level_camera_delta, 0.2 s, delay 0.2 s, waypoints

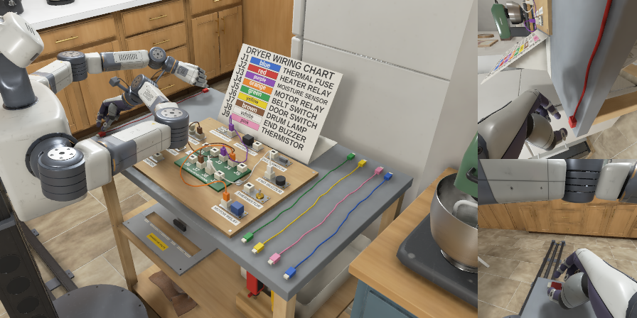R -503 748 1299, -48 76 -43, -66 1 75, 10, tips 15 29 124, 15 65 125, 6 44 75, -10 41 66, -21 39 59. L -164 750 1639, 58 60 55, -69 1 73, 10, tips 16 -29 124, 15 -65 126, 7 -44 74, -10 -40 66, -22 -39 59. Base. Camera 789, -1 57 82, 100 2 0

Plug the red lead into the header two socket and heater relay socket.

R497507503501500499501t500500500i499500500m500500501r500500500l501500499 L504503502500500500500t500500500i499500500m500499499r500499499l501500500 B500499500
